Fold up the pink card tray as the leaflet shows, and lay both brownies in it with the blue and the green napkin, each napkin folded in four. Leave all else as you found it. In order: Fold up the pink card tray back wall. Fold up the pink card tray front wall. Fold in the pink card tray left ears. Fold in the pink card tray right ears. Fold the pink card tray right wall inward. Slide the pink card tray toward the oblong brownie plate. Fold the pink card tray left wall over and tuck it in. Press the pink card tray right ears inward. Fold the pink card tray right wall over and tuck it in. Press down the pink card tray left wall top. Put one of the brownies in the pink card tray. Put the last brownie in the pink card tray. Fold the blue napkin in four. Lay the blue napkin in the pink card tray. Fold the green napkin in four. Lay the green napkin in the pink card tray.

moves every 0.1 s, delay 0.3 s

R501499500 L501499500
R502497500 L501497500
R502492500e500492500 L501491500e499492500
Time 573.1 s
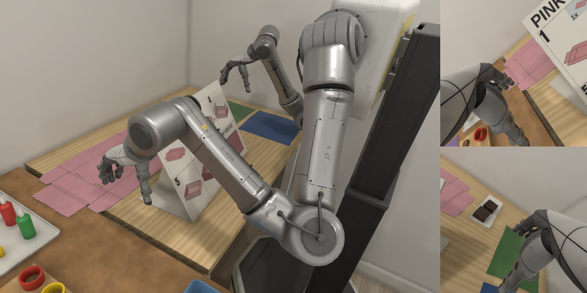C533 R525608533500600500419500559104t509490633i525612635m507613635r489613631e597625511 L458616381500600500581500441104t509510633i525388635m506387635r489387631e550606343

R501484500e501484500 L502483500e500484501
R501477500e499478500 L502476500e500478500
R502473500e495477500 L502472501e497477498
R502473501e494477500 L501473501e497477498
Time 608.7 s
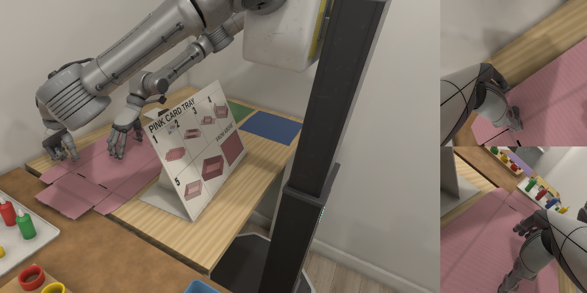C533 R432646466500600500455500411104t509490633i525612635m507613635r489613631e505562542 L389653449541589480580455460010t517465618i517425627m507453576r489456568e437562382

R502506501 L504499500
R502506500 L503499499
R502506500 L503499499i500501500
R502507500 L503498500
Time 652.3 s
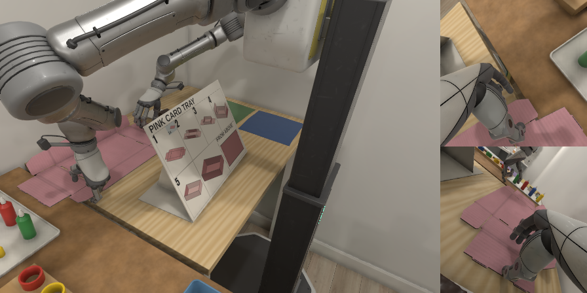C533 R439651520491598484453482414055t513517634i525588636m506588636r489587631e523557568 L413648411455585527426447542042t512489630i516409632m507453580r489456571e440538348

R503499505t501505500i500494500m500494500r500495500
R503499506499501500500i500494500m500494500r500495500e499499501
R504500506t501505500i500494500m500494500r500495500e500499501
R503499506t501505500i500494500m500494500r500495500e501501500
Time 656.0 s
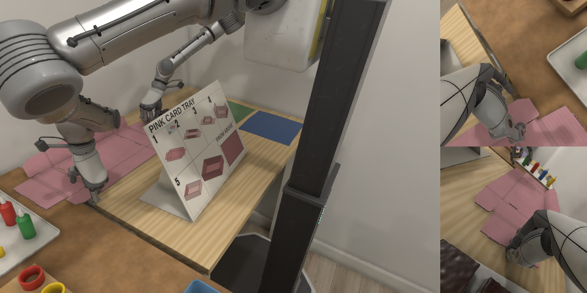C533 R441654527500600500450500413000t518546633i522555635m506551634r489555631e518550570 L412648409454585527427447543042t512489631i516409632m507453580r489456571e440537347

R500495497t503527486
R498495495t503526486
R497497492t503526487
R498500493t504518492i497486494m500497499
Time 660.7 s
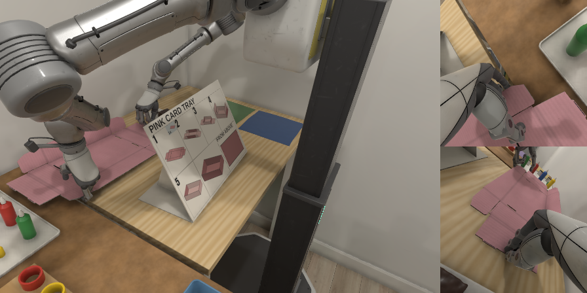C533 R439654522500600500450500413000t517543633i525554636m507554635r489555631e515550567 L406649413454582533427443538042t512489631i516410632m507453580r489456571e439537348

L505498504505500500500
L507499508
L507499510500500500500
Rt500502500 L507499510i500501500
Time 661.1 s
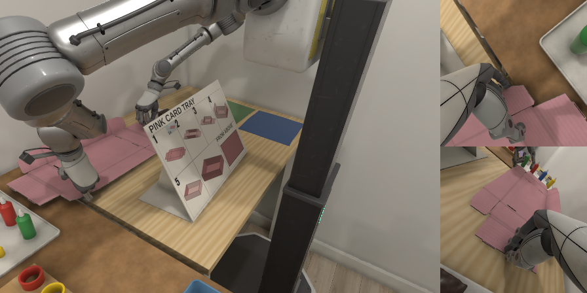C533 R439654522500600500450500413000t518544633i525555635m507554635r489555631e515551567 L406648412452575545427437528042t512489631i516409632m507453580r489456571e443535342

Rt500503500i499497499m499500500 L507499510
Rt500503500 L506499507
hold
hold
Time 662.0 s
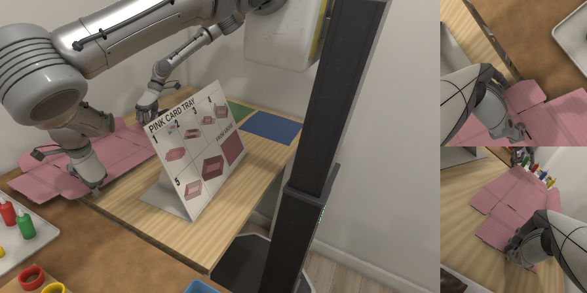C533 R439654522500600500450500413000t518544634i525555635m506554635r489555631e515550567 L409648418452575546427437527042t512489631i516409632m507453580r489456571e443537343

L506499510
L506499509
L506499509
L506499509
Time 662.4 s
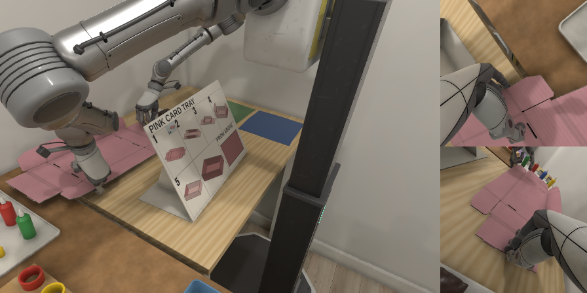C533 R439654522500600500450500413000t517544634i525554636m506554635r489555631e515550567 L412648421452575546427437527042t512489631i516409632m507453580r489456571e443539345

Ri500499499 L505499506
hold
hold
Rt501503499
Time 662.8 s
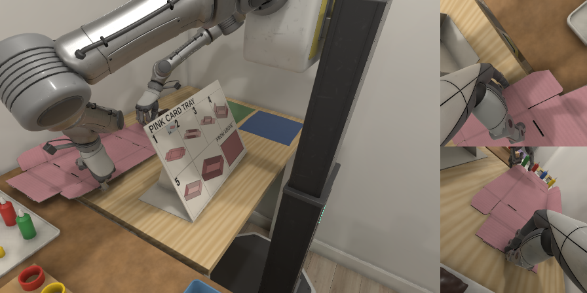C533 R439654522500600500450500413000t517544634i525554636m506554635r489555631e515551567 L413648425452575546427437527042t512489631i516409632m507453580r489456571e442541346

R502499501t501503499
R501493499e496494501 L501499501
R498486496e494489503
R492487486499503501500t501503498e490492497
R486493475498506501500i501501500e486498488
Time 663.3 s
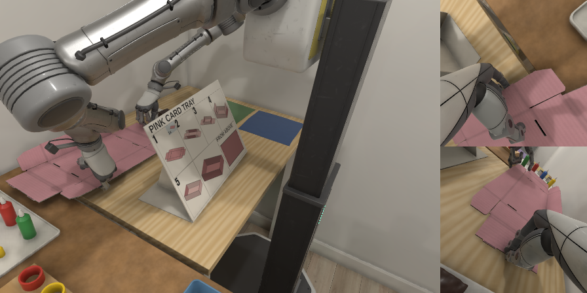C533 R439654522500600500450500413000t517543634i525553635m506554634r489555631e515551567 L414648425452575546427437527042t512489631i516409632m507453580r489456571e443541346

R483496469498507502500
R482496468499507502500i500502500
R483496469498507502500i500502500
R484497470498507502500
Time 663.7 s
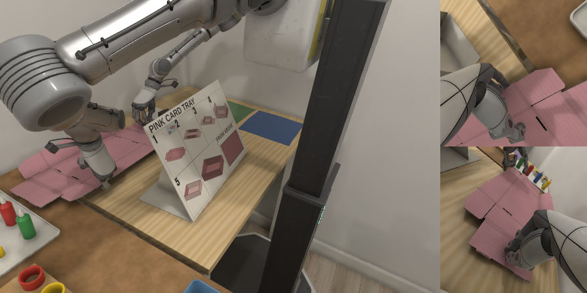C533 R435650516500600499446499416000t517542633i525552635m506554635r489555631e512547566 L414648426452575546427437527042t512489631i516409632m507453580r489456571e442541346

R483497470498507503500t501503499
R483496469498507503500
R483496469498508502500i501502500
R483497469498508502500
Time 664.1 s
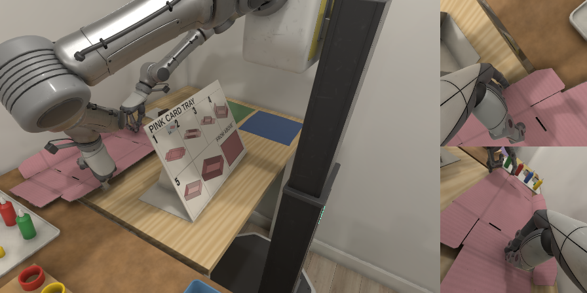C533 R427649503497600497438496422000t517542633i525552635m506554635r489555631e506548559 L414648425452575546427437527042t512489631i516409632m507453580r489456571e442542346

R483497470499507503500
R483497470499507503500
R483497470498508502500
R483497470498508502500
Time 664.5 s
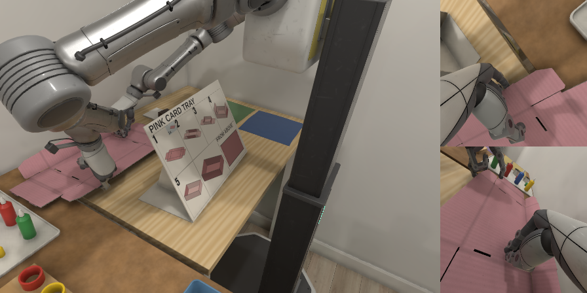C533 R419648490495600494430492429000t517542633i525552635m506554635r489555631e504556550 L414648425452575546427437527042t512489631i516409632m507453580r489456571e442542346

R482497470498507503500i500503500
R484498472499507503500
R491505482
R498513494500502501500
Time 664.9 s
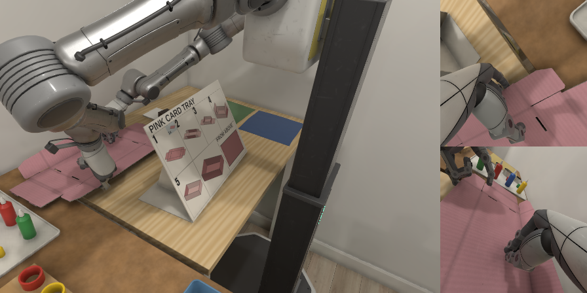C533 R410647477492599492423489437000t517542633i525552635m506554635r489555631e503564537 L414648425452575546427437527042t512489631i516409632m507453580r489456571e442542346

R501513501 L501499501
R502508501t500503499
R502506501e495496493 L500499501
R502506500e494494494 L500499501
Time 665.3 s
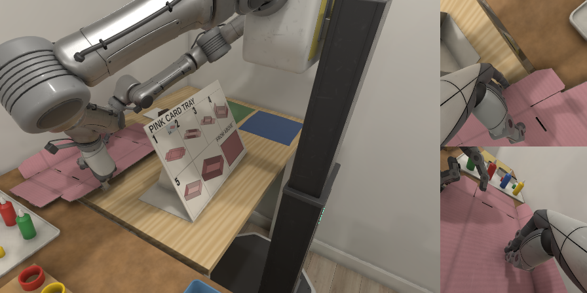C533 R405649469489599492420487442000t517542633i524552635m506554635r489555631e502568525 L414648425452575546427437527042t512489631i516409632m507453580r489456571e442542346

R502506500t502513496i500497498m500497499e494495493 L499498501
R502508500t505524490i498490495m500494497e495496492
R502509500t506528486i497488493m500492496e496498490 L500498501
R502509500e497500489
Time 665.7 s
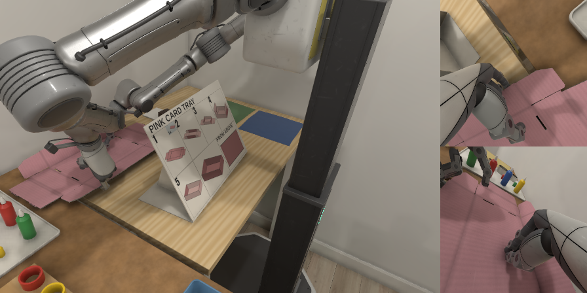C533 R405652469489599492420486442000t517542633i524552635m506554635r489555631e501567523 L413648426452575546427437527043t512489631i517408632m507453580r489456571e442542346

R503508500t505523487i495489493m499494497e498500491 L501498501i499504500
Ri495491495e499501493 Li499506500
R504506501t505522489i494490495m499495497 Li499507500
Ri494488495 Li499508500
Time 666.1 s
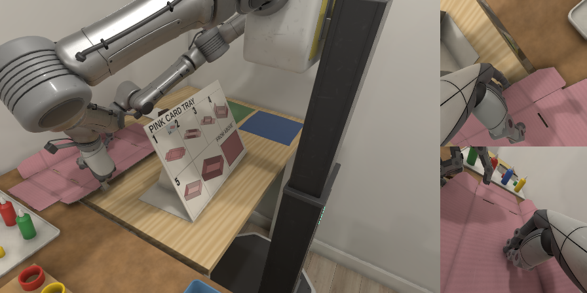C533 R405654469489599492420486442000t518547631i527551635m507551634r489555631e500566522 L413648426452575546427437527044t512489631i517405632m507453580r489456571e442542347

hold
Rt504521490i493488494 Li498508499
Li498509499
Rt503516492i494491496m500498499 L500497503499500499500
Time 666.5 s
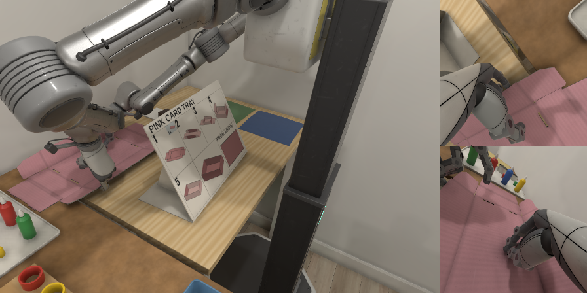C533 R405654470488599491420486442000t519550630i528552634m506549632r489555631e500566521 L413648426452575546427437527044t512489631i517406632m507453580r489456571e442542347

Rt502508496i497492497m500501500 L499495507499500498500
Rt500499500i499497500m501503502 L497492508498501496500
Rt499493502i500501501m501504503 L496490507496501495500
Rt499494501m500504502 L495489507494501495500i500508500
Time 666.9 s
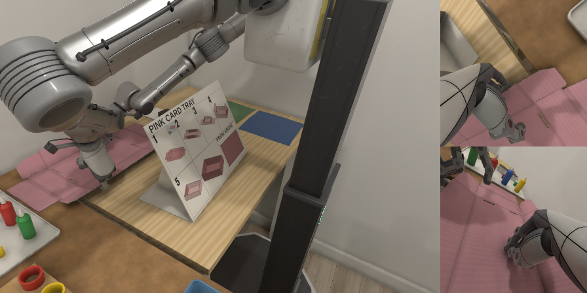C533 R405654469488599491420485442000t519551630i526555635m506549632r489555631e500566521 L413648426452575546427437527042t512489631i516409632m507453580r489456571e442542347

L495488508493501495500t500501501
Rt501504498i499498499m500501500 L494487509493500496500t499502502i499506503
Rt503517493i498492496m500496498 L493487509493500497500t500501501i499508501
Rt505526488i496487493m500494496 L493487509493500498500t499503502i499506503
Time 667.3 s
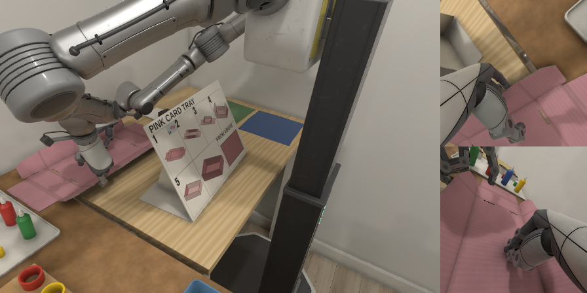C533 R405654469488599491420485442000t518546631i526553635m506550634r489555631e500566521 L412646428457580543425442532043t512489631i516407632m507453580r489456571e438540351

L492487510494500499500t500501501i499509502
Rt505522490 L491488510495500500500t499504501i499506502
R506506500m499495498 L490490510495500500500t500502501i500509502
L489491511494500501500t499505501i499505502
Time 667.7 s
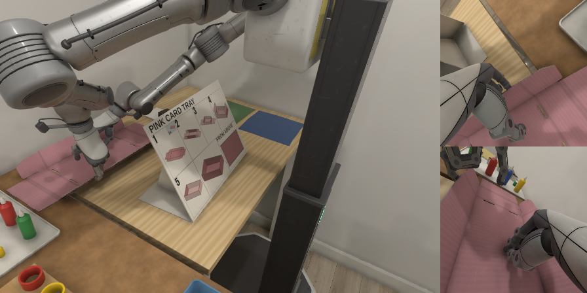C533 R404654469488599491420485442000t519549630i528552634m506551633r489555631e500566521 L409642430461585535423449538047t512492633i516404634m507453580r489456571e433538357

Rt504520490 L488491511494500501500t499504500i499505501
Rt504518490i493488494 L489494511496499501500
Rt502510495i494492497m501500500 L488496510498499501500
Rt500502498i495496499m501503501 L489498509t500501500i500510501
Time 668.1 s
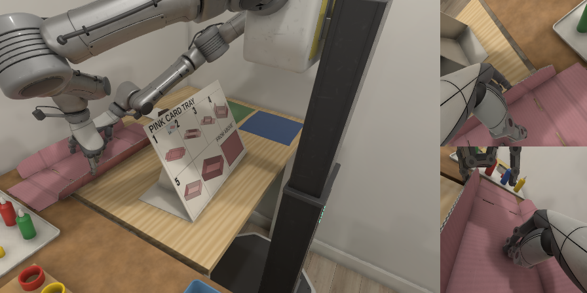C533 R404654470488599491420485442000t519552630i529552634m506549632r489555631e500566521 L405638433461588528423452543054t511496634i516399636m507453580r489456571e430537363

Rt499494501i497501501m501505502 L489499509i500511501
Rt499493502i499501501m500505503 L489501508
Rt499494501m500505503 L489502508i499510501
L489503508i499510500
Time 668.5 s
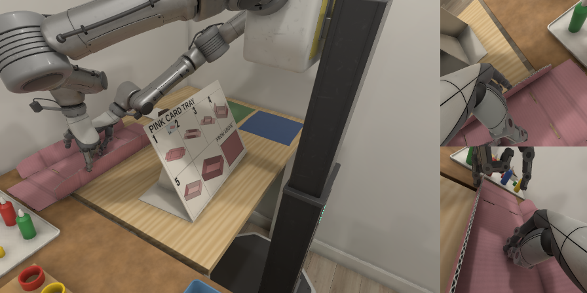C533 R405654470488599491420485442000t519551630i528554635m506548632r489555631e500566521 L400637436460588524424453545058t511499634i516396636m507453580r489456571e428538368

Ri501502501 L490504507500500501500
Rt501505498i500498499m500501500 L493502505
Rt503517494i498491496m500498499
Rt505526488i496487493m500495497 L499499502i500509501
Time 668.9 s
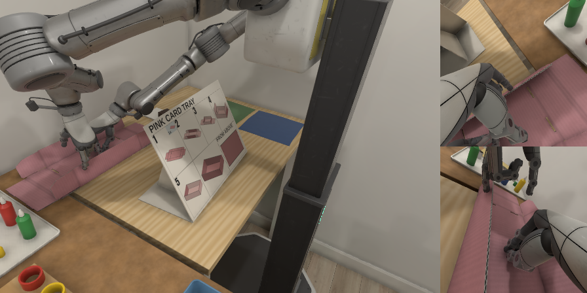C533 R405654469488599491420485442000t518545631i526553635m506551634r489555631e500566521 L396638439460589524423453544057t510499634i516399636m507453580r489456571e427539372

Rt505525489i495487493
hold
Li500508501
hold
